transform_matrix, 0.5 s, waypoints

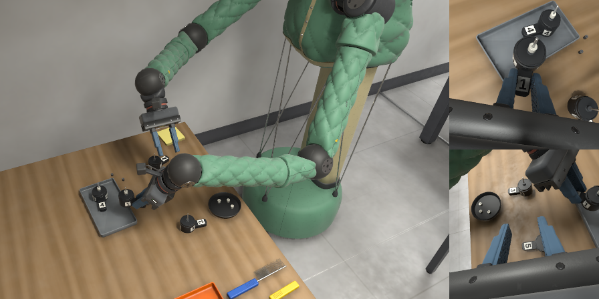R 808 404 957, -5 72 -69, 100 7 0, 40. L 924 496 873, 53 -36 -77, -56 -83 0, 21. Camera 1072 1334 1829, -32 -67 -66, -93 37 7
right matrix: -0.049 0.997 -0.051 0.808 0.690 0.071 0.721 0.404 0.722 0.000 -0.691 0.957; gripper: 0.040
left matrix: 0.639 -0.557 0.530 0.924 -0.426 -0.830 -0.360 0.496 0.641 0.004 -0.768 0.873; gripper: 0.021

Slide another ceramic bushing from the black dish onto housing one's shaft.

right matrix: -0.051 0.997 -0.051 0.808 0.689 0.072 0.721 0.403 0.723 0.001 -0.691 0.957
left matrix: 0.634 -0.563 0.530 0.988 -0.430 -0.827 -0.363 0.492 0.643 0.002 -0.766 0.861; gripper: 0.000
